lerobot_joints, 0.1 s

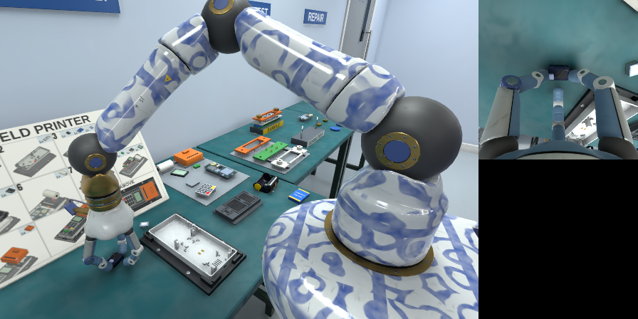R joints 20 62 46 98 120 -47 -12, 534 107 18, 1 0 -100, -39 -92 -1, 29, tips 0 -25 146, 21 14 146, -15 9 144. Torso joints 579. Base. Camera 149 385 469, 33 -83 -45, -93 -38 2
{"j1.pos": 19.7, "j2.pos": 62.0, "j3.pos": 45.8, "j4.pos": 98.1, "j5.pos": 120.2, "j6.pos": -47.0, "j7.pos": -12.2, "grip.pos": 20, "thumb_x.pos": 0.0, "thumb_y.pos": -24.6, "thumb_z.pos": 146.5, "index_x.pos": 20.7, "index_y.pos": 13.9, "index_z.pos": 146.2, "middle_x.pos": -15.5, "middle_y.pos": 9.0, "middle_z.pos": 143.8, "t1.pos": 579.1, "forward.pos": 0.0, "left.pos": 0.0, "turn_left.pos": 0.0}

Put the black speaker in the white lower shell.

{"j1.pos": 21.5, "j2.pos": 60.2, "j3.pos": 47.8, "j4.pos": 99.6, "j5.pos": 121.2, "j6.pos": -48.4, "j7.pos": -15.5, "grip.pos": 10, "thumb_x.pos": 0.0, "thumb_y.pos": -19.0, "thumb_z.pos": 144.2, "index_x.pos": 16.1, "index_y.pos": 7.4, "index_z.pos": 144.2, "middle_x.pos": -15.7, "middle_y.pos": 8.4, "middle_z.pos": 143.4, "t1.pos": 579.2, "forward.pos": 0.1, "left.pos": 0.1, "turn_left.pos": 0.0}
